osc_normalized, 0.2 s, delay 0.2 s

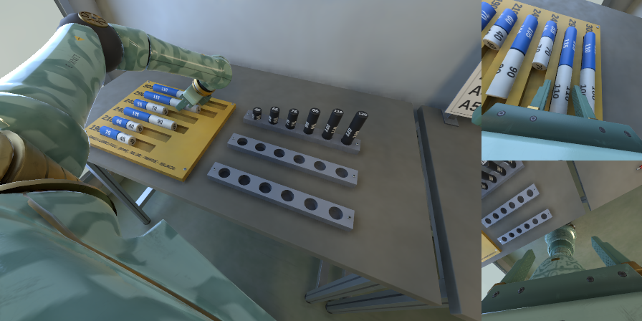R 399 -100 354, 0 0 -100, 0 -100 0, 110. L 492 572 34, -18 69 -70, 97 26 0, 42. Base. Head 38 52. Camera 144 46 471, 49 38 -79, 61 -79 0

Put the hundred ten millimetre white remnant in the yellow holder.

[0.000, 0.000, 0.000, 0.000, 0.000, 0.000, -1.00, 0.013, -0.032, 0.123, -0.137, -0.040, 0.000, -0.02, 0.000, 0.000, 0.000, 0.000, 0.000]
